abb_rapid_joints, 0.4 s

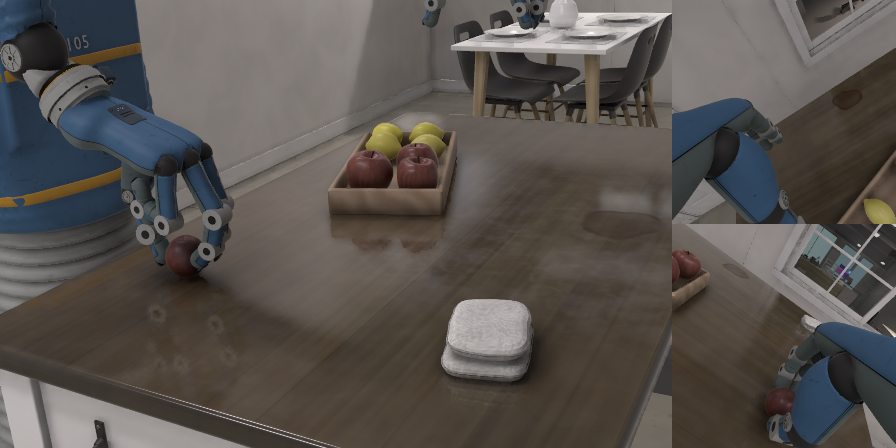R joints 136 13 -6 122 -18 31 -1, 660 -346 41, 12 1 -99, 99 8 12, 44, tips 27 39 198, 41 108 199, 11 109 199, -19 68 91. L joints 134 37 39 90 98 43 -132, 813 324 261, 0 0 -100, -100 0 0, 154, tips 27 17 196, 37 -167 198, 7 -168 200, -22 -169 194. Torso joints 330. Camera 1364 -1111 429, -49 80 -34, 86 50 -6
T_ROB_R: MoveAbsJ [135.6,12.8,-6.0,121.7,-17.6,31.0,-1.3], vmax, fine, tool0;
T_ROB_R: g_MoveTo 43.9;
T_ROB_R: Set_thumb [26.9,38.6,197.7];
T_ROB_R: Set_index [41.4,108.3,199.5];
T_ROB_R: Set_middle [10.9,108.6,199.3];
T_ROB_R: Set_ring [-18.5,67.9,91.0];
T_ROB_L: MoveAbsJ [134.1,36.7,39.0,90.2,97.6,43.3,-132.3], vmax, fine, tool0;
T_ROB_L: g_MoveTo 153.6;
T_ROB_L: Set_thumb [26.5,17.3,196.4];
T_ROB_L: Set_index [37.1,-167.1,198.5];
T_ROB_L: Set_middle [7.1,-167.7,199.6];
T_ROB_L: Set_ring [-22.0,-168.5,193.7];
Set_torso [330.2];

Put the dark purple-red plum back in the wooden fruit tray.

T_ROB_R: MoveAbsJ [143.6,12.0,-5.7,123.4,-17.8,24.5,-0.4], vmax, fine, tool0;
T_ROB_R: g_MoveTo 29.0;
T_ROB_R: Set_thumb [27.1,47.2,196.4];
T_ROB_R: Set_index [41.4,103.7,198.6];
T_ROB_R: Set_middle [10.6,103.9,197.8];
T_ROB_R: Set_ring [-18.5,68.5,90.1];
T_ROB_L: MoveAbsJ [134.1,36.7,39.0,90.3,97.6,43.3,-132.3], vmax, fine, tool0;
